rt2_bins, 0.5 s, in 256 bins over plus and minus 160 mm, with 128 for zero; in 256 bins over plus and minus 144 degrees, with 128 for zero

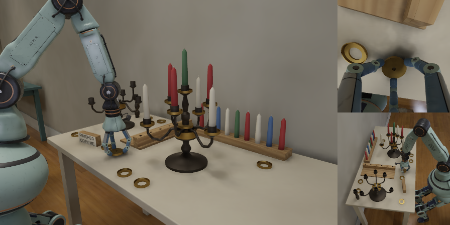R 257 -209 743, 0 -1 -100, -52 -85 1, 52, tips 0 -32 146, 30 17 146, -30 17 146. Base. Camera -479 -931 1172, 82 51 -26, 52 -85 -3

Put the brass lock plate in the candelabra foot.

0 128 128 139 128 128 128 189 128 128 128 128 128 128 128 128 128 128 128 128
